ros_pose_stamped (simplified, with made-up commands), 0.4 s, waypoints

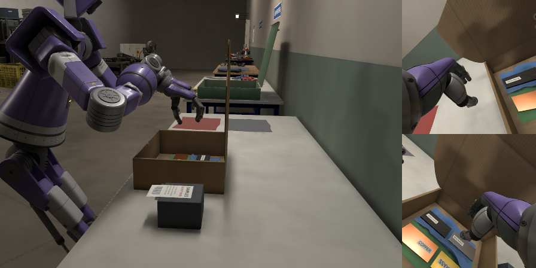R 475 -117 993, 18 0 -98, 98 0 18, 46, tips 15 16 124, 21 77 125, 4 78 125, -12 78 122. L 475 113 993, 17 0 -99, -99 0 -17, 47, tips 15 -16 124, 21 -78 125, 4 -78 125, -12 -78 121. Base. Camera 401 -1310 1251, 10 96 -25, 100 -10 1
right_pose: {position: {x: 0.4751, y: -0.1170, z: 0.9931}, orientation: {x: 0.704, y: 0.705, z: 0.062, w: 0.062}}
right_gripper: {position: 0.0461}
right_thumb: {thumb_x: 0.0151, thumb_y: 0.0164, thumb_z: 0.1244}
right_index: {index_x: 0.0210, index_y: 0.0774, index_z: 0.1253}
right_middle: {middle_x: 0.0041, middle_y: 0.0775, middle_z: 0.1248}
right_ring: {ring_x: -0.0125, ring_y: 0.0784, ring_z: 0.1216}
left_pose: {position: {x: 0.4755, y: 0.1128, z: 0.9926}, orientation: {x: -0.706, y: 0.704, z: -0.058, w: 0.060}}
left_gripper: {position: 0.0466}
left_thumb: {thumb_x: 0.0150, thumb_y: -0.0161, thumb_z: 0.1243}
left_index: {index_x: 0.0206, index_y: -0.0777, index_z: 0.1253}
left_middle: {middle_x: 0.0040, middle_y: -0.0777, middle_z: 0.1252}
left_ring: {ring_x: -0.0123, ring_y: -0.0782, ring_z: 0.1213}
base: {forward: 0.0000, left: 0.0000, turn_left: 0.000}

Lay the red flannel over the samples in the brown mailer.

right_pose: {position: {x: 0.4747, y: -0.1160, z: 0.9935}, orientation: {x: 0.704, y: 0.705, z: 0.062, w: 0.063}}
right_gripper: {position: 0.0465}
right_thumb: {thumb_x: 0.0152, thumb_y: 0.0161, thumb_z: 0.1244}
right_index: {index_x: 0.0210, index_y: 0.0776, index_z: 0.1250}
right_middle: {middle_x: 0.0041, middle_y: 0.0779, middle_z: 0.1246}
right_ring: {ring_x: -0.0125, ring_y: 0.0787, ring_z: 0.1215}
left_pose: {position: {x: 0.4752, y: 0.1135, z: 0.9927}, orientation: {x: -0.705, y: 0.704, z: -0.059, w: 0.060}}
left_gripper: {position: 0.0468}
left_thumb: {thumb_x: 0.0152, thumb_y: -0.0161, thumb_z: 0.1243}
left_index: {index_x: 0.0206, index_y: -0.0779, index_z: 0.1253}
left_middle: {middle_x: 0.0040, middle_y: -0.0769, middle_z: 0.1252}
left_ring: {ring_x: -0.0123, ring_y: -0.0780, ring_z: 0.1213}
base: {forward: 0.0009, left: 0.0446, turn_left: -0.013}
